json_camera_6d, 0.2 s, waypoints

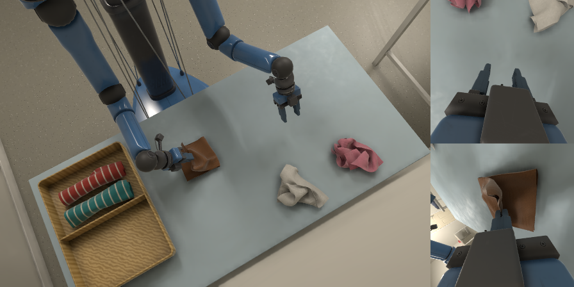R -104 56 1315, 60 -2 80, -67 52 52, 3. L 298 -113 1305, 28 69 67, -88 47 -11, 50. Base. Camera 1318, -4 -31 -95
{"right": {"position": [-0.104, 0.056, 1.315], "rotation": [0.431, 0.852, -0.297, -0.674, 0.522, 0.522], "gripper": 0.003}, "left": {"position": [0.298, -0.113, 1.305], "rotation": [0.388, 0.560, -0.732, -0.878, 0.466, -0.109], "gripper": 0.050}, "base": [0.000, 0.000, 0.000]}

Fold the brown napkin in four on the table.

{"right": {"position": [-0.116, 0.065, 1.325], "rotation": [0.422, 0.854, -0.305, -0.637, 0.519, 0.571], "gripper": 0.000}, "left": {"position": [0.297, -0.113, 1.305], "rotation": [0.388, 0.560, -0.732, -0.878, 0.466, -0.109], "gripper": 0.050}, "base": [0.000, 0.000, 0.000]}
